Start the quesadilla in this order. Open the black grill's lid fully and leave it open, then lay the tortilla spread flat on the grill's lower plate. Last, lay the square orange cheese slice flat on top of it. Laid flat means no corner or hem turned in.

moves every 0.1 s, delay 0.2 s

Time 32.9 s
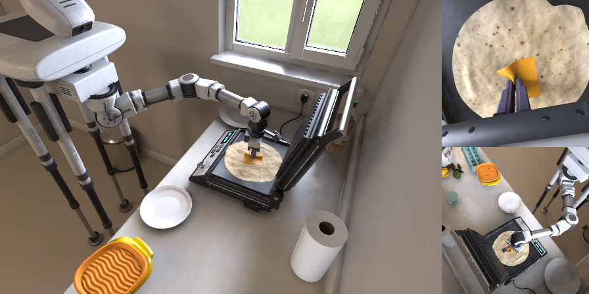C543 R538700451500600500478500403005e469649509

R500501500500500500537
hold
hold
hold
hold
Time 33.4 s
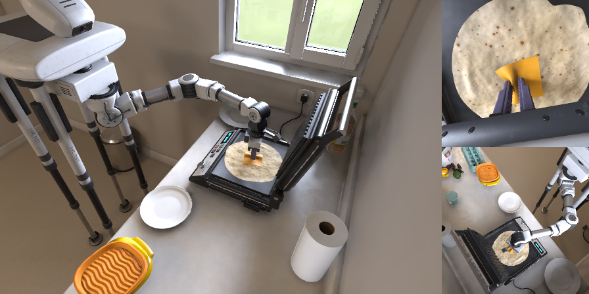C543 R538700451500600500478500403013e469649509

hold
R500498500
R500490500
R499479500
R496467502
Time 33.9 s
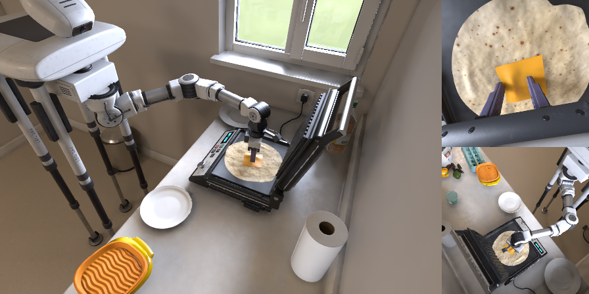C543 R538700451500600500478500403042e469649509

R491459505
R483458509
R476460513e488483519
R474464514
R476468513
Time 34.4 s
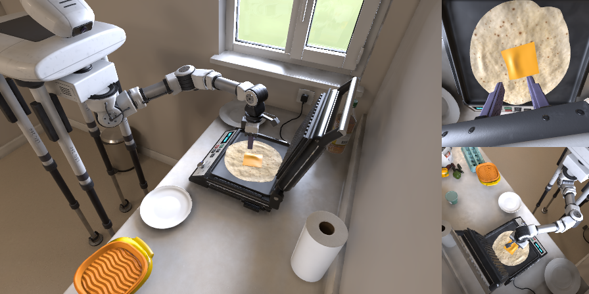C543 R532681453500600500477500403042e467640512

R481476509
R487484506
R494493503
hold
hold
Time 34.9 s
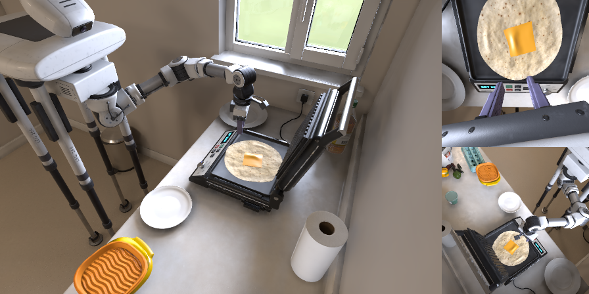C543 R522668458500600500477500403042e460633520

R500500500
hold
hold
hold
hold
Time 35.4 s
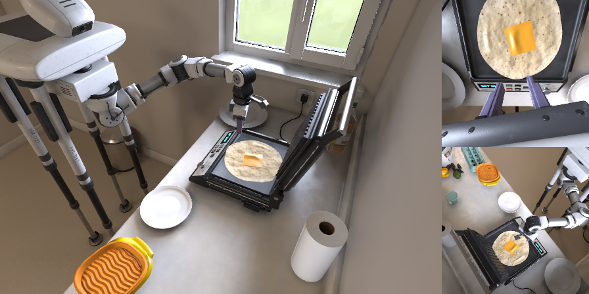C543 R522668459500600500477500403042e460633520

hold
hold
hold
hold
hold
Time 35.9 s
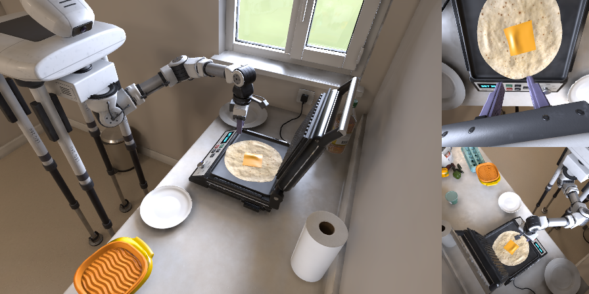C543 R522668459500600500477500403042e460633520

done
